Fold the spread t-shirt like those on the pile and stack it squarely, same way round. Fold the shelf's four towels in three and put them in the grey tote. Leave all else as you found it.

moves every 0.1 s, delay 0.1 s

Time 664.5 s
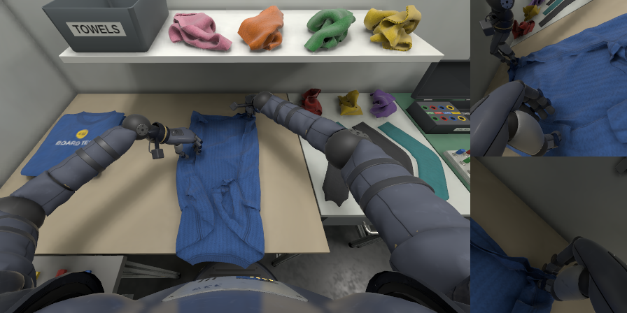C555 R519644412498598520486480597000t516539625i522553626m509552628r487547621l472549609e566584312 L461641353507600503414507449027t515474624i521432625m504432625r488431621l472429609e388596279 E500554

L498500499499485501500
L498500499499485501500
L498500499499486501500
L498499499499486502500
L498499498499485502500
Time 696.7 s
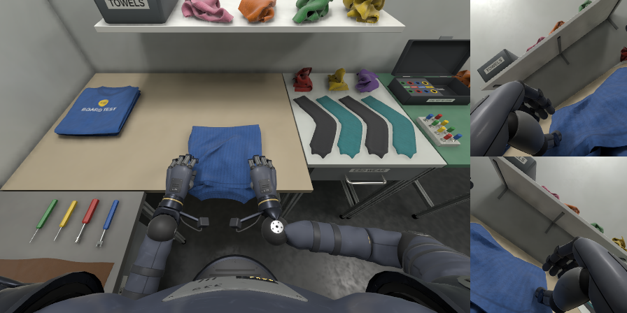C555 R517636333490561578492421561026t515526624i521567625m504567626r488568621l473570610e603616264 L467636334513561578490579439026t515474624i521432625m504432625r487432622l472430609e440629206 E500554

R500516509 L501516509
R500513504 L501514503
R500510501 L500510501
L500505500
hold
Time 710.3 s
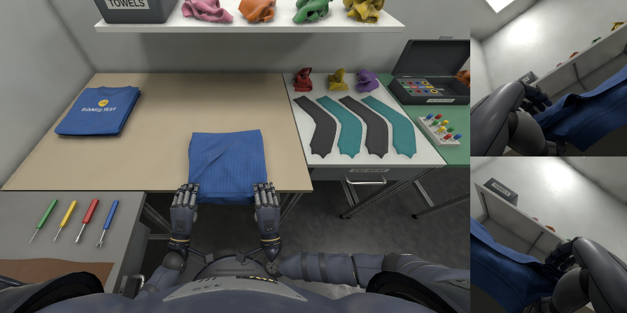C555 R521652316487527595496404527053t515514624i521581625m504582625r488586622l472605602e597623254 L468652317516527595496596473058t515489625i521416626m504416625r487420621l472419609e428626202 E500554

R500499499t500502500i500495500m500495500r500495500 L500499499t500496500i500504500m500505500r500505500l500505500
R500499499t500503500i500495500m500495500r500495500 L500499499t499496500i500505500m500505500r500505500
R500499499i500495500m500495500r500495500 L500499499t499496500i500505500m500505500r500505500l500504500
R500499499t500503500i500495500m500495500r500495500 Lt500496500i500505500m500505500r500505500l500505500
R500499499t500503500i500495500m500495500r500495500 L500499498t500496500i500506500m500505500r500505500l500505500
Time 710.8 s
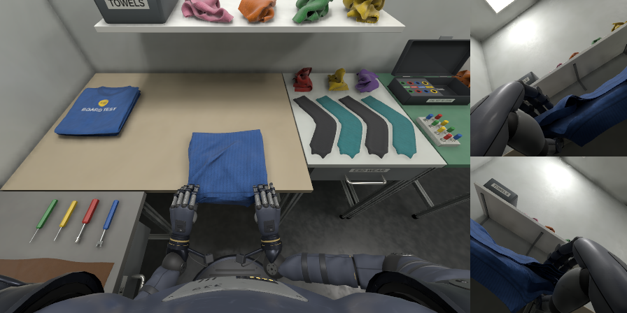C555 R521651316487527595496404527041t515518624i521573625m504574625r488578622l472605602e598623253 L468651316516527595496596473044t515483625i521423626m504425625r488428621l472426609e428626202 E500554

Ri500495500m500495500r500495500 Lt500495500i500506500m500505500r500505500l500505500
R500499499t500503500i500495500m500495500r500495500 Lt500495500i500506500m500505500r500505500l500505500
R500499499t500503500i500495500m500495500r500495500 L500499499t500495500i500506500m500505500r500505500l500505500
R500499499t500503500i500495500m500495500r500495500 Lt500495500i500507500m500505500r500505500l500506500
Rt500503500i500495500m500495500r500495500 L500499499t500495500i500507500m500505500r500505500l501506500
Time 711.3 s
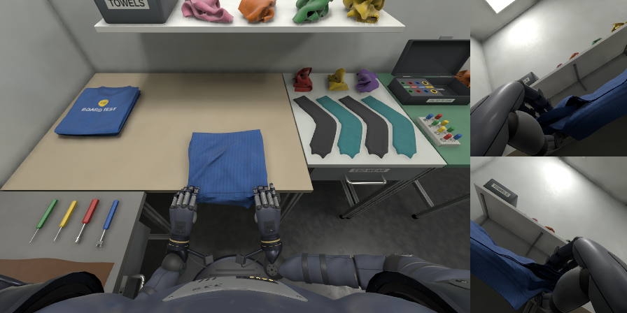C555 R521651315487527595496404527031t515521624i521566625m504567625r488571622l472605602e598623253 L468651316516527595496596473031t515477625i521431626m504432625r487434621l472433609e428625201 E500554

R500499499t500504500i500495500m500495500r500495500 Lt500494500i500507500m500505500r500505500l501506500
Ri500495500m500495500r500495500 Lt500494500i500507500m500505500r500505500l500506500
Rt500504500i500494500m500495500r500495500 L500499500t500494500i500508500m500506500r500505500l500506500
Rt500504500i500494500m500495500r500495500 Lt500494499i500508499m500506499r500505500l500506500
Rt500504500i500494500m500494500r500495500 Lt499493500i500509499m500506500r500506500l500506500
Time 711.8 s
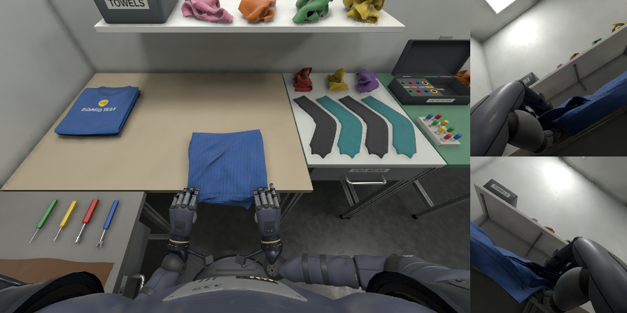C555 R521650315487527595496404527019t515526625i521558626m504560626r488563622l472605602e598623253 L468650316516527595496596474014t516469625i521441627m504440626r487442622l472443609e428625201 E500554

Rt500505500i500493500m500494500r500495500 Li500509499m500506500r500506500l500506500
Rt500505500i500492499m500494499r500494500 Lt499493500i500506499m500506500r500506500l500505500
Rt500505500i500491498m500493499r500494500 Lt500496499i499504498m500507499r500507499
Rt500506500m500492499r500494500 Lm500508498r500507499
Rt500503499i500496499r500494499 Lm500506498
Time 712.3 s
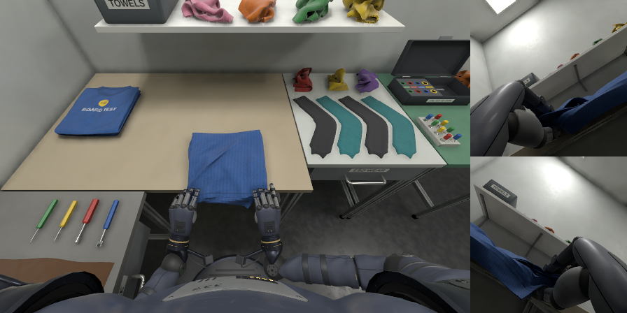C555 R521650315487527595496404527011t515528625i521553626m504555627r488555622l472605602e598623253 L468650316516526595496596474009t515468626i521443627m504445627r487448623l472451610e428625201 E500554

Rt500505498i500495498m500497498r500493499 Lt501479494i499513496m500506496r501504499
R500501501t501520494i499488495m500493496l500499500 Lt503466487i499519493m501509495r502506497
Rt503532488i498481492m501490494l500499501 Lt504459480i498524490m501512493r502508496
Rt504539483i497477489m501488493l500499501
Rm501488494
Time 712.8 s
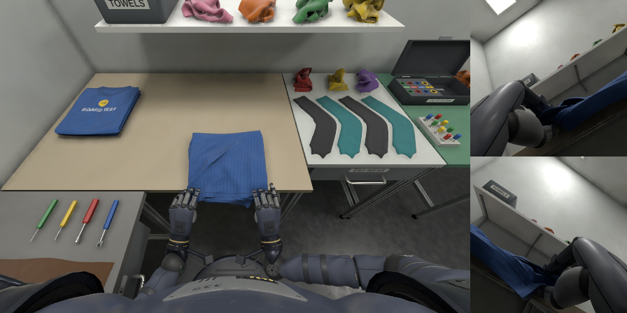C555 R520650315487526596496404526005t516533624i521552626m504553626r487550622l472604602e598623253 L468649316516526595495597474005t516464625i523443627m504444627r486450623l472451610e428625201 E500554

Rt504535484r501494497
Rl500498501
R500501501l500498501 L500501500
R500497501l500498501 L500497500
R501490501l500497501 L500490500498500500500
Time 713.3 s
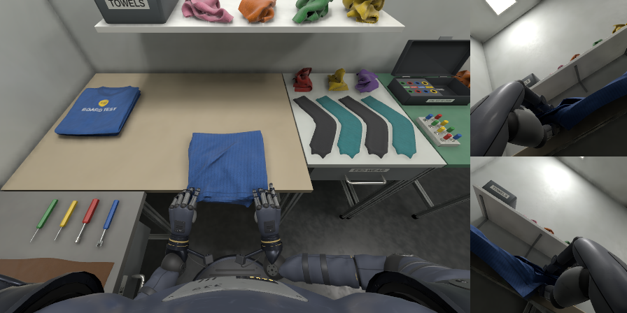C555 R520649315487526596496403526004t516533624i521552626m503552626r487549622l472600605e598623253 L468649316516526595495597474005t516463625i523443627m504444627r486450623l472451610e428625201 E500554

R501481502497500500500l500497501 L500481502496500500500
R500473506494500499500l500497501e513490505 L500473506494500501500
R500468511492500499500l500497501e514488508 L500468511492500501500
R500467515491500499500l500497501e513488508 L500466515491500501500
R500467518491500499500l500497501e511489509 L500467518491500501500r502504498
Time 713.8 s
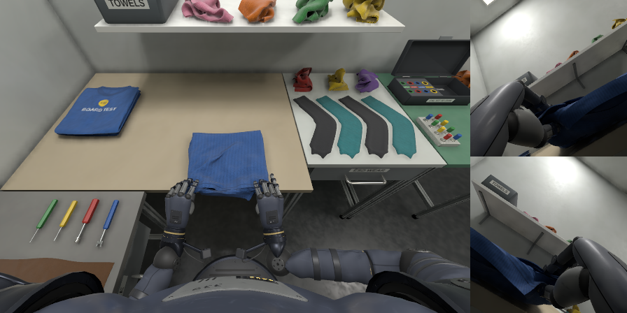C555 R521637318487536592495407536004t516533624i521552626m503551626r488546621l473591609e604619255 L468637319516536592494593464004t517463625i523443627m504445626r487453621l472451610e428623196 E500554

R500467519491500499500e508490511 L500468519491500501500
R500468521492500499500e506490513 L500469520492499502500
R500470522493500499500t504535483m501489494e503491515 L500470522493500502500t503463481
R499471523493500499500e501491517 L500471523492500501500
R499472524492500499500e499491520 L499471524492500501500e532514530
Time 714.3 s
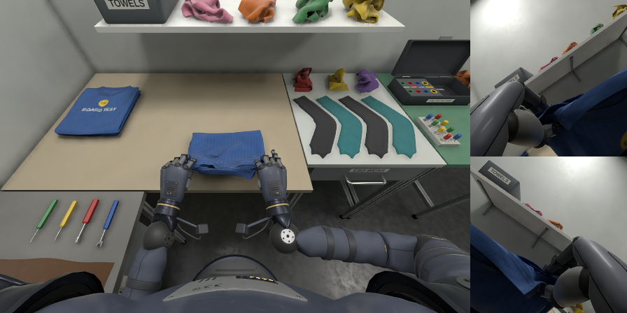C555 R521620329488550586494414550003t516533624i521552626m502550626r488546620l473587610e608613261 L468620330514550585491586450004t517463625i523443627m504445626r488453622l472451610e442626199 E500554

R498472525492500499500t504536483 L499472525492500501500e521515538
R498473525492500498500 L498473525492500501500e511515544
R498473525493500498500 L497473525492500501500e503513549
R497473524493499499500 L497473525493500501500e493512554
R496473524493499499500 L497473525493500501500e483509558
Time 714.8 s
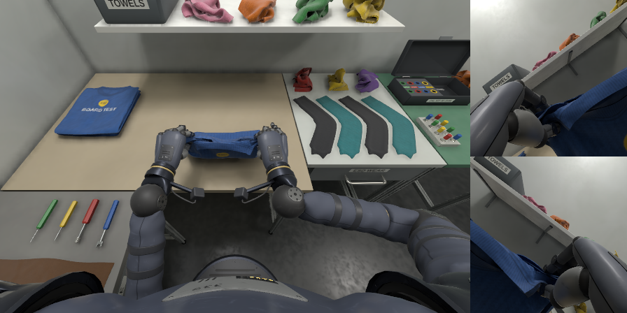C555 R520607341490561578492421561003t516533625i521552626m501550625r488545620l473587610e607608273 L467607342513562578490579439004t517463625i523443627m504445626r488453621l472451610e452633220 E500554

R495472525494499499500 L495473525493500501500e474504561
R493473527494499499500 L493473526494501501500e467498563
R491473527494498499500 L491474526494501501500e462491562
R490473526494498499500 L489474525494500501500e460484560
R489474523494498499500 L488473524494500501500e459478555
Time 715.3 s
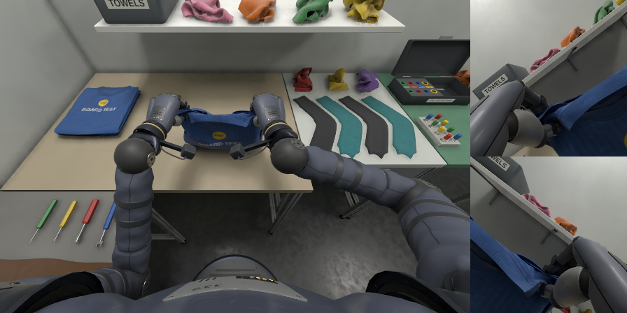C555 R516591357489571569488430570003t516533625i521552626m501550625r488545620l473587610e602599288 L464592357512572569488570430004t517463625i523443627m504446626r488453621l472451610e438634253 E500554

R487475519494499499500 L487474522494501501500e467475549
R486475514494499499500 L485476520494501501500e479476541
R484476509495498499500 L483477519495501501500
R481477505497497500500 L482476517497501501500
R477477503497496500500 L478476516498501501500
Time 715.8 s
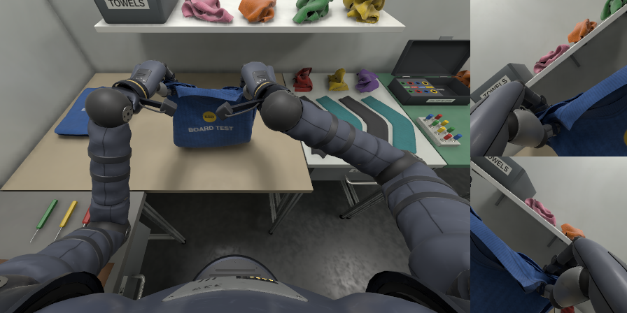C555 R509579365488578561485438577003t516533625i521552626m502550625r488545620l472587610e593590301 L456579368512579561485562423004t518463625i523443627m504446626r488453621l472451610e423622278 E500554

R473477503497496499500 L473477516497502500500
R470478502498496499500 L469478515497502500500
R468480502498496499500e473483516 L468480513498501500500
R467483501498496500500e472483514 L469483510498501501500
R468486500498496500500m503490495 L469486506498502501500
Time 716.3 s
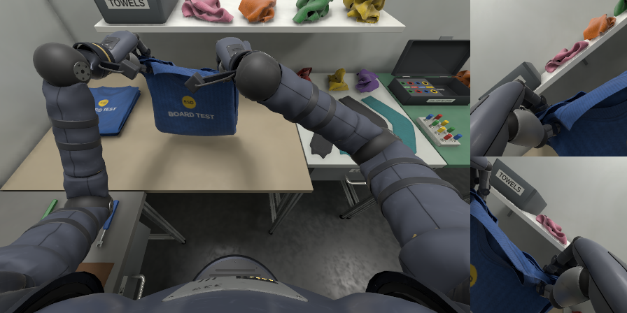C555 R493567366485581556478442578003t516533625i521552626m502550625r488545620l472587610e579581311 L441567376513581557482558421004t518463625i523443627m504446626r488453621l472451610e414610289 E500554

R469490500498496500500 L470490503
R469493499499496500500 L470493501499501500500
R469495496500496500500m503490495 L471494500
R469495494500496500500 L471495499500501500500
R469495492500496500500 L471495499500502500500
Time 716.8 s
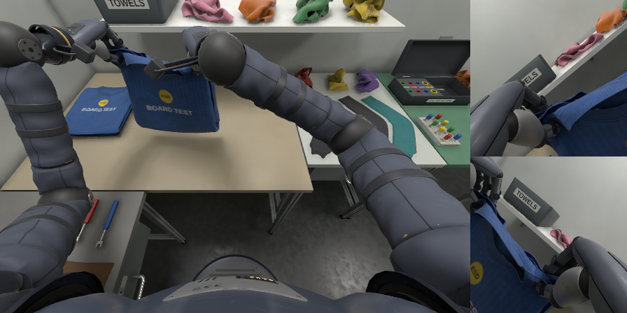C555 R476563366481583553472444578003t517532625i521552626m502549625r488545620l472587610e564576315 L425563378514583554480556420004t518463625i523443627m504446626r488454621l472451610e405603290 E500554

R468495489500497500500e476493502 L471496499
R468495488500497500500e477490502 L471496498500501500500
R468496486500496500500e481483503 L470496497500501500500
R467497484500496500500e484474504 L471496497500501500500
R467497483500496501500e483471503 L471497496500501500500
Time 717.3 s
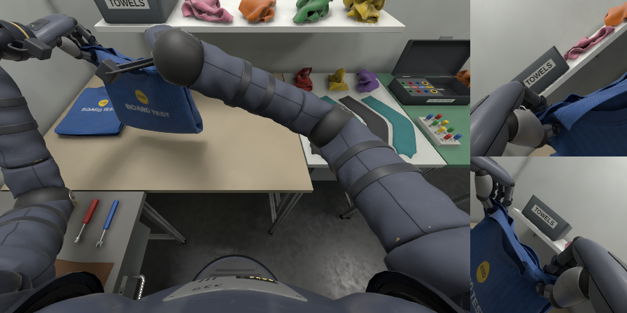C555 R458561360478583551467444576003t517532625i521552626m502549625r488545620l472587610e551571317 L409561377515583554478556420004t518463625i523443627m504446626r488454621l472451610e398599287 E500554

R467497482500496501500e484468502 L470498495500501500500
R468498481500496500500e481469500 L471498494500501500500
R470498482500497500500e482469499 L473498494500501500500
R475499484500497500500e484472497 L478499495500501500500
R483499488e488479497 L485499496
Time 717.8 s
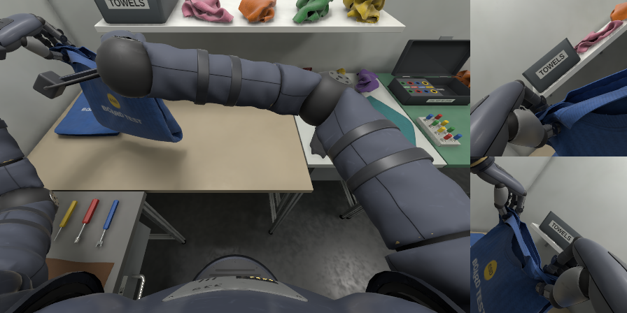C555 R440560350474582550462443573003t517532625i521552626m502549625r488545620l473587610e542554317 L393560375517582554476557421004t518463625i523443627m504446626r488454621l472451610e392596284 E500554

R491499492e494488498 L491499497
R497499497e497495499
Re500501500
hold
hold
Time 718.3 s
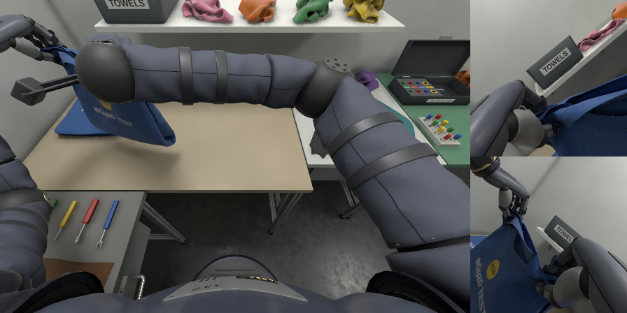C555 R436560348474582550461443573003t517532625i521552626m502549625r488545620l473587610e538548317 L390560374517582554476557421004t518463625i523443627m504446626r488454621l472451610e391595283 E500554

hold
hold
R501499499
hold
hold
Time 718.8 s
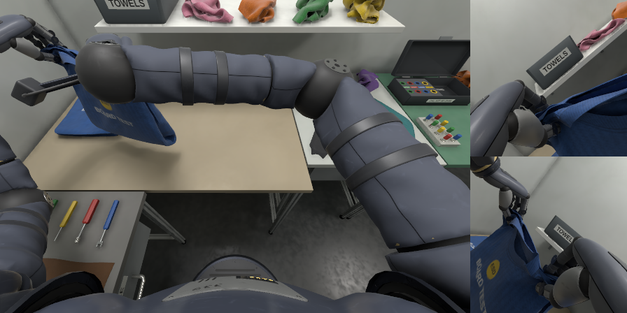C555 R436560348474582550461443573003t517532625i521552626m502549625r488545620l473587610e538549317 L390560374517583554476556421004t518463625i523443627m504446626r488454621l472451610e391595283 E500554

hold
hold
hold
hold
hold
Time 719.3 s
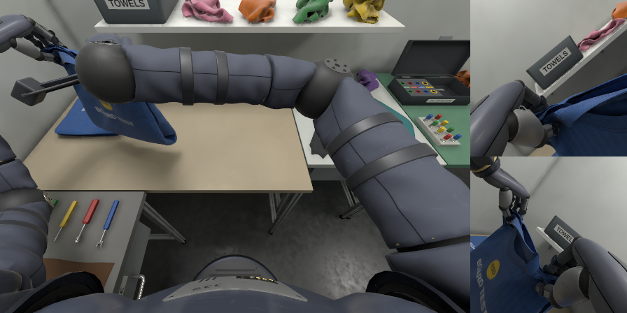C555 R436560348474582550461443573003t517532625i521552626m502549625r488545620l473587610e538549317 L390560374517583554476556421004t518463625i523443627m504446626r488454621l472451610e391595283 E500554

hold
B505500500
B518500500
B532500500
B537500500
B531500500
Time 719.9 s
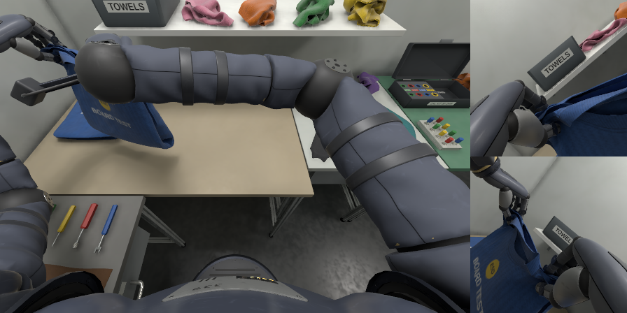C554 R436559348474582551461443572003t517532625i521552626m502549625r488545620l473587610e538549321 L390559374517582555476557422004t518463625i523443627m504446626r488454621l472451610e391595287 E500554

B516500501
L500495492 B509500507
R501494486 B516500520
R499495489501499500500 L499495490 B529501536
B542502550
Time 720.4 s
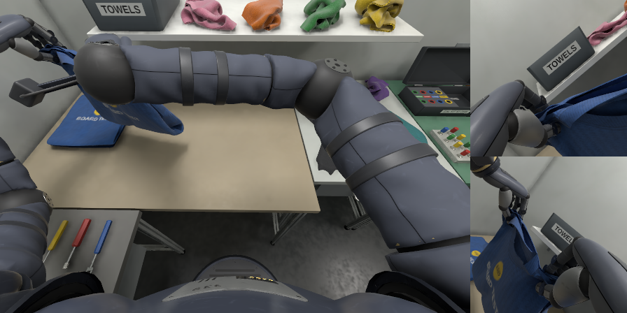C555 R436559347473582550461443572003t517532625i521552626m502549625r488545620l473587610e538548317 L390559373517582554475557421004t518463625i523443627m504446626r488454621l472451610e390595284 E500554

L497509513 B553503559
R498505509 B560503565
B562504570
B561504571
B558504567
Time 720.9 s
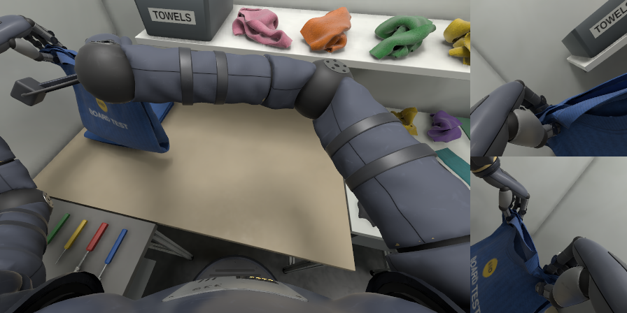C555 R436560348473583550461444573003t518533625i521552626m502549625r488545620l473587610e538548315 L389561373517583553476556421004t518463625i523443627m504446626r488454621l472451610e390595282 E500554

B552503558
B544502549
R502498498 B533502536
L501497496 B520501522
B507501507
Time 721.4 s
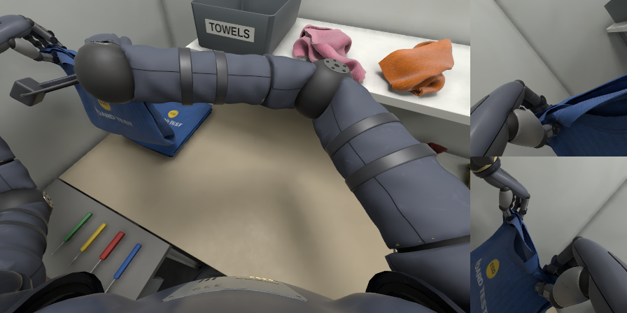C555 R436561347474583549461444573003t518533625i521552626m502548625r488545620l473587610e537548317 L390561373517583553476556421004t517463625i523443627m504446626r488454621l472451610e390595282 E500554

R504497496 L504497497
R504498498 L504497498500500501500
hold
hold
hold
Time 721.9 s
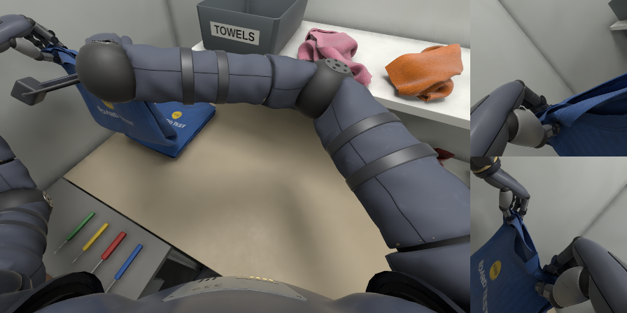C555 R436560348473582550461443573003t518533625i521552626m502548625r488544620l473587610e538549317 L390560374517583554475556421004t517463625i523443627m504446626r488454621l472451610e390595284 E500554

hold
hold
hold
hold
B500500500
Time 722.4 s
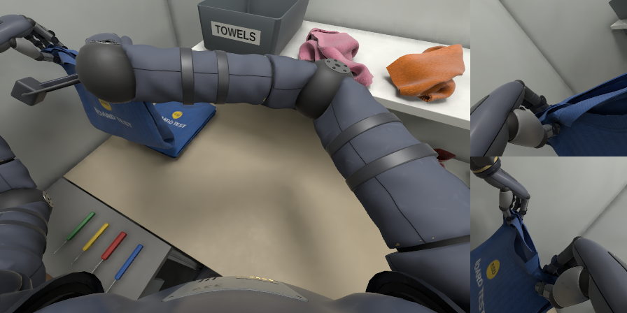C555 R436560348473582550461443573003t518533625i521552626m502548625r488544620l473587610e538549317 L390560374517583554475556421004t517463625i523443627m504446626r488454621l472451610e390595283 E500554

hold
E501500
E513496
E537489
E563482
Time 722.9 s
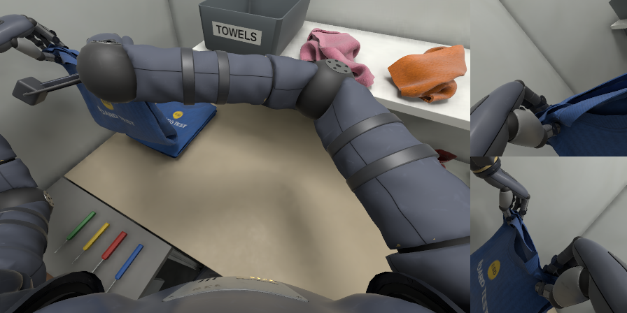C555 R437560348474582550462443573003t518533625i521552626m502548625r488544620l473587610e539549316 L391560375517583553474556421004t517463625i523443627m504446626r488454621l472451610e391595284 E501554

E576479
E565482
hold
hold
hold
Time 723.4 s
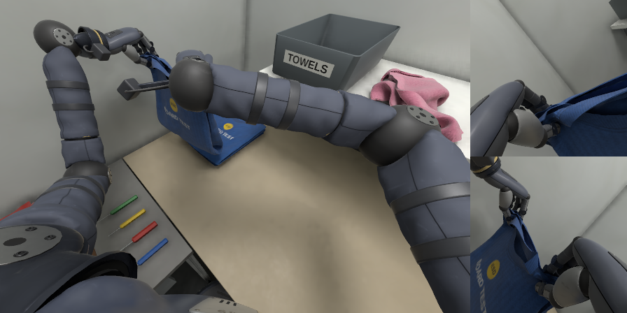C549 R477562361491583556486444581003t518533625i521552626m502548625r488544620l473587610e564550299 L441562401533583545451556433004t517463625i523443627m504446626r488454621l472451610e413597315 E519549

hold
hold
hold
hold
hold
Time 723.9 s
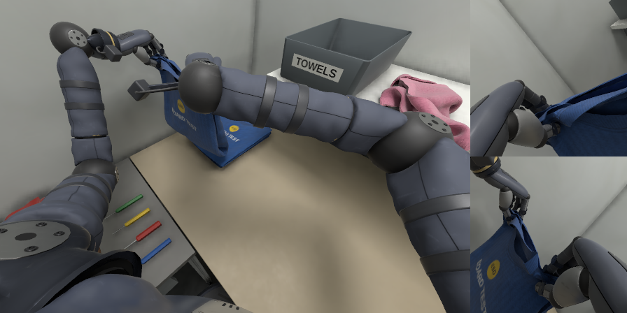C549 R480562362492583556488444582003t518533625i521552626m502548625r488544620l473587610e565550298 L445562402534583545450556434004t517463625i523443627m504446626r488454621l472451610e415597317 E520549

hold
hold
Re500501500 Le500501502
Re499503500 Le500502503
R500498500e499504500 L500499500e499502505
Re499505500 L500498500e499503506
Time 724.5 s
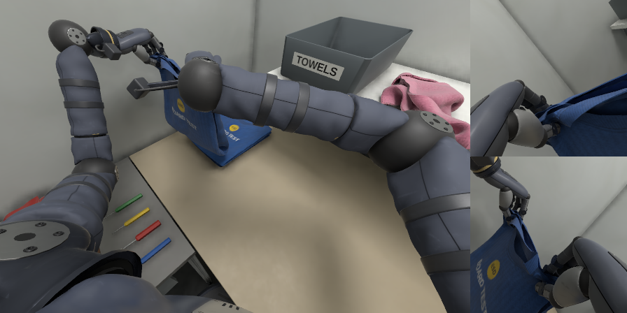C549 R480561362492583556488443582003t518533625i521552626m502548625r488544620l473587610e565550298 L445561402534583545450556434004t517463625i523443627m504446626r488454621l472451610e415596317 E520549

Re498506499 Le499504507
Re498507499 Le500504507
Re498508499 Le500505507
Re498509499 Le500505508
Re498509499 Le500505508
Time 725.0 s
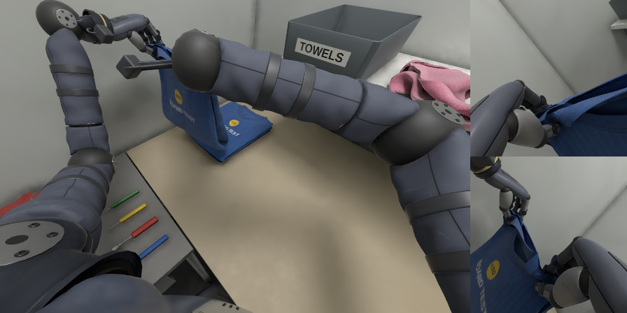C549 R480552362492583556488444582003t518533625i521552626m502548625r488544620l473587610e564545297 L445552402534583545450556434004t517463625i523443627m504446626r488454621l472451610e415590321 E520549

Re497508498 Le500504508
Re497509498 Le501505508
Re497510498 Le501505507
Re497509498 Le501504506
Re497507498 Le502503505
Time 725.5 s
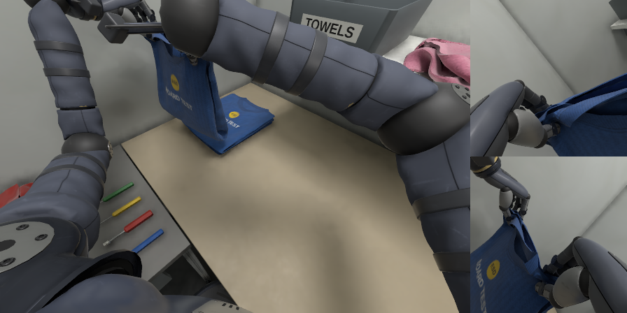C549 R480540362492583556488444582003t518533625i521552626m502548625r488544620l473587610e562539296 L445541402534583545450556434004t517463625i523443627m504446626r488454621l472451610e415581325 E520549

R500500499e498507498 L500500499e502503505
R500500499e498506498 Le501503504
Re498505499 L500500500
R501500499
hold
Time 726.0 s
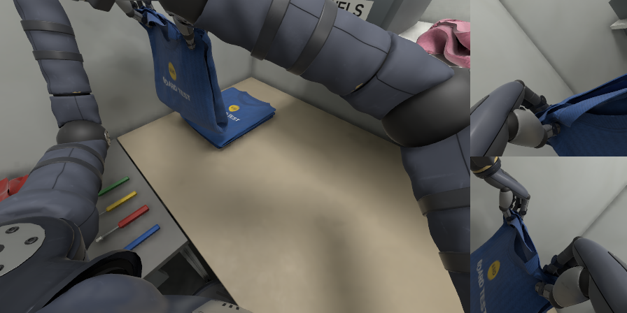C549 R480533362492583556488444582003t518533625i521552626m502548625r488544620l473587610e561535296 L445533402534583544449556434004t517463625i523443627m504446626r488454621l472451610e415575327 E520549

hold
hold
hold
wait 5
R499501499 L501501501
R499503499500501500500e500495498 L503503502500501500500
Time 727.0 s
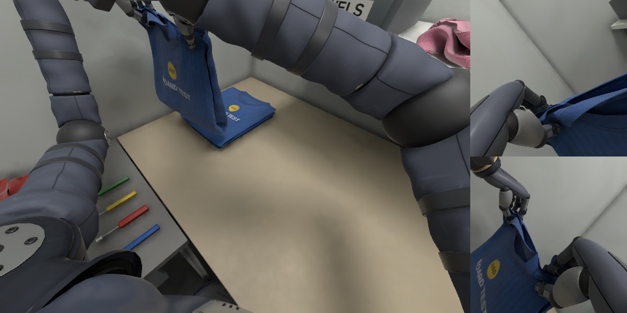C549 R480533362492583556488444582003t518533625i521552626m502548625r488544620l473587610e561535296 L445533402534583545450556434004t517463625i523443627m504446626r488454621l472451610e415575327 E520549

R499505499500502500500e500492497 L505505503500502500500
R499506499500503500500e497492498 L506507504500502500500
R498508499500503500500e498493498 L506509505500502500500
R497510499500504500500e497494498 L507511506500503500500
R498511499500504500500e495496499 L507511506500503499500
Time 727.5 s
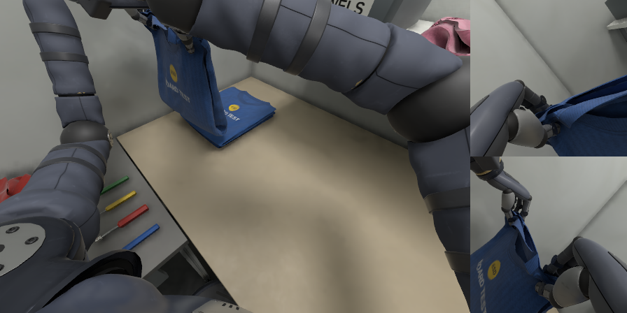C549 R479535362494583556491443582003t518533625i521552626m502548625r488544620l473587610e560531295 L447535404535583544448556436004t517463625i523443627m504446626r488454621l472451610e417576328 E520549

R498511499500504500500e496496499 L506511505500503499500
R499512499500503500500e496496499 L505511504500503500500
R499512499500503500500e497497499 L505511504
R499511499e497496499 L504511504501501500500
R499510499500501500500e499494498 L503510503501501500500
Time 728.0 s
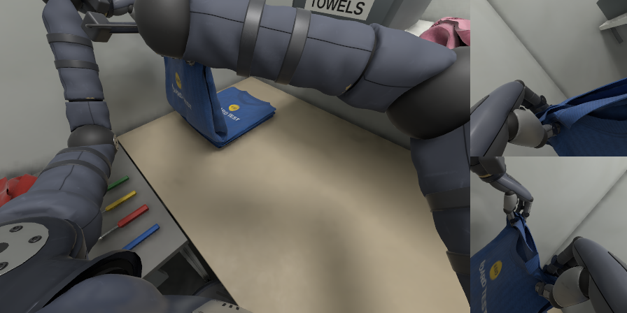C549 R478542362498582557497443582003t518533625i521552626m502548625r488544620l473587610e558529294 L451542407538583541444556439004t517463625i523443627m504446626r488454621l472451610e419579328 E520549

R500508499500501500500e499495498 L502508502500501500500
R500504499e498495498 L501504501
R500502499e499496499 L501502500
hold
hold
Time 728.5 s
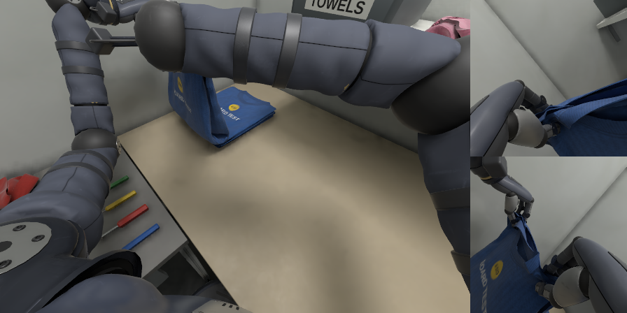C549 R478546362499582557499443582003t518533625i521552626m502548625r488544620l473587610e557526293 L452546408539582541444557440004t517463625i523443627m504446626r488454621l472451610e419582327 E520549

hold
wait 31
R498500496 L501501498
R496502493e496492497 L502503498
R498507495e498492497 L503507499
R503510500500501500500e501497499 L504510502
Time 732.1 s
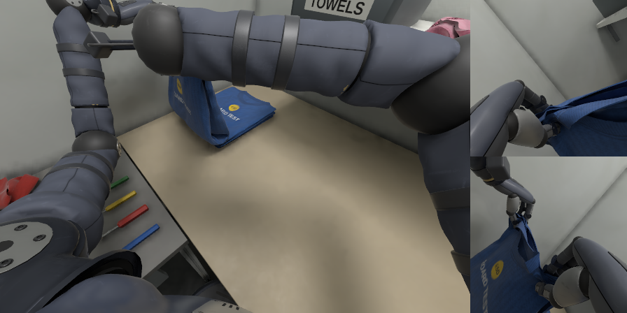C549 R477546361499582557498443582003t518533625i521552626m502548625r488544620l473587610e557525293 L452546407539582541444557440004t517463625i523443627m504446626r488454621l472451610e419583326 E520549

R509511507e505502501 L508511506500499500500
R513510511499502500500e508504501 L511510509500498500500
R517508513e509505502 L513507510500498500500
R518506514500502500500e511505501 L512505510500498500500
R519505516500502500500 L512504511500497500500
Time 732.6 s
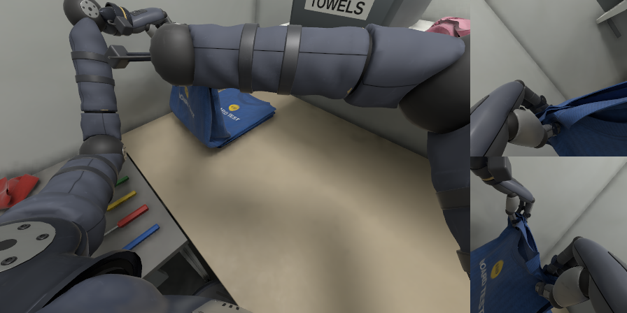C549 R481551363501583556500444583003t518533625i521552626m502548625r488544620l473587610e559526293 L456552410538582542445557439004t517463625i523443627m504446626r488454621l472451610e422586326 E520549

R519504516500502500500e511511503 L513505511500497500500
R520504517500502500500 L513505511
R519505516500502501500 L513505511500498500500
R519505515500502500500 L513505511500497500500
R518506515501502500500 L513506511501497500500
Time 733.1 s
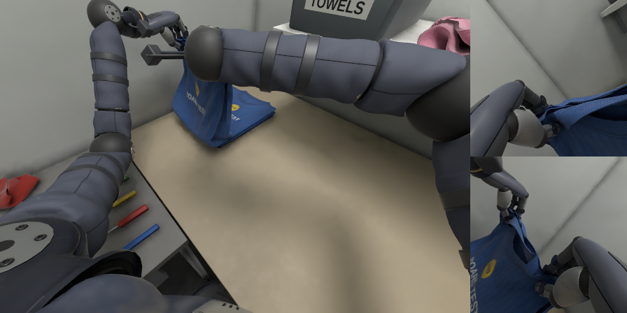C549 R492554373503583556504444583003t518533625i521552626m502548625r488544620l473587610e565530294 L463555417536583543447556436004t517463625i523443627m504446626r488454621l472451610e427586328 E520549

R517508514501503500500 L513508511501497500500
R517510514500503500500 L513510511500497500500
R516511514500503500500e504505501 L512511511
R515511514500503500500e503505501 L513511511500498500500
R515513513500503500500 L513512511500497500500
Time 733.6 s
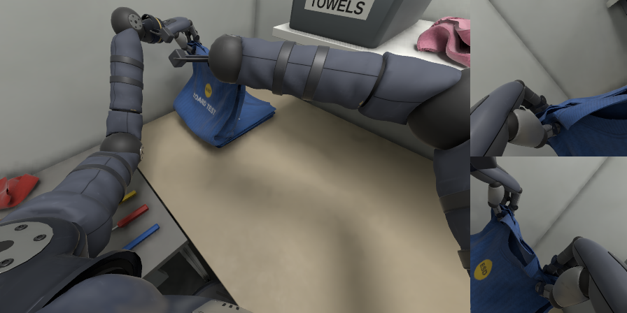C549 R501559381506582556508443582003t518533625i521552626m502548625r488544620l473587610e569534294 L470560423534582545451557434004t517463625i523443627m504446626r488454621l472451610e432587329 E520549

R515514513500503500500 L513514511500497500500
R515514513500503500500e502514503 L513515511500498500500
R514515513500503500500e503515502 L513515511500498500500
R514515512500503500500e502518503 L513515511501498500500
R514515512500503500500e502522503 L512515511501497500500
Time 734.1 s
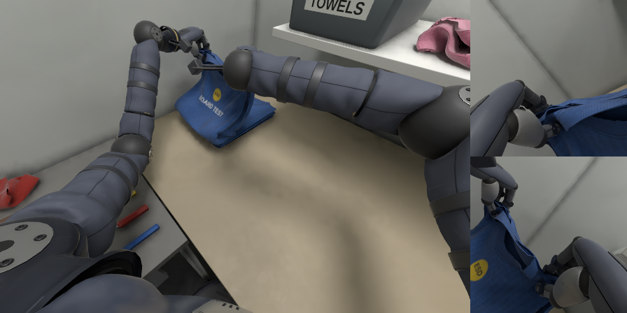C549 R510567388509583556512444582003t518532625i521552626m502548625r488544620l473587610e570540296 L477567429532583546453556432004t517463625i523443627m504446626r488454621l472451610e437588329 E520549

R514515512500504500500 L512516510
R513516511501504500500 L512516510500498500500
R512517511501504500500 L512516510
R512517510500504500500 L512516509500498500500
R511516509500504500500 L510516509
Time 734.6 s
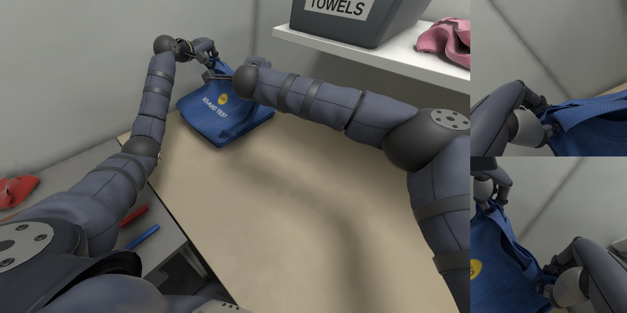C549 R516575394512582555517443581003t517532625i521552626m502549625r488544620l473587610e570549297 L483575434531582548456557431004t517463625i523443627m504446626r488454621l472451610e442590330 E520549

R509514508500504500500 L509514507500499500500
R507510506 L506510505500499500500
R505507503500501500500 L504506503
R503503501 L503503501
hold
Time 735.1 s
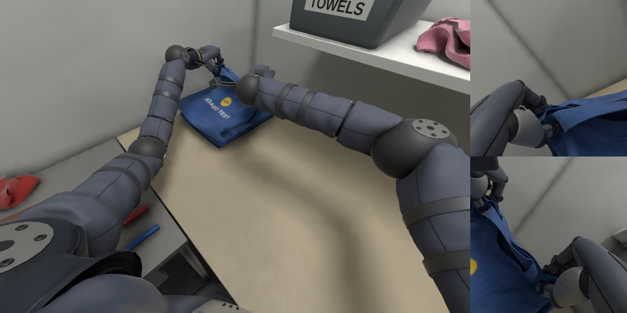C549 R522583399515583554522444580003t517532625i521552626m502549625r488544620l473587610e569554297 L488583439530582548457557430004t517463625i523443627m504446626r488454621l472451610e446591329 E520549

hold
hold
hold
hold
hold
hold
hold
hold
hold
hold
hold
hold
hold
L500500500
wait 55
R501501501500501500500 L501501501
R503504502 L502503502500499500500
